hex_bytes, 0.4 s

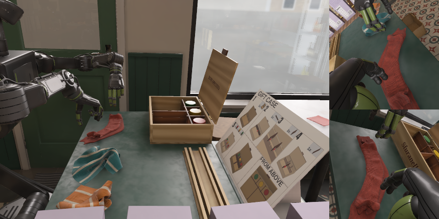R -301 452 941, -1 100 0, 66 0 75, 62, tips 15 8 125, 24 85 125, 6 85 125, -10 40 66, -22 39 60. L -244 453 1175, 0 100 0, -14 0 99, 62, tips 15 -8 125, 24 -86 125, 6 -86 125, -10 -40 66, -21 -39 60. Base. Camera 1347, 1 38 92, 100 -4 0

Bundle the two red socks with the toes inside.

7F77CB8A27CF8007CB9D78028AD8038077567FA80175F801800800800800800800800800800800800800599800800800800800800800800800800800800800800800800800800
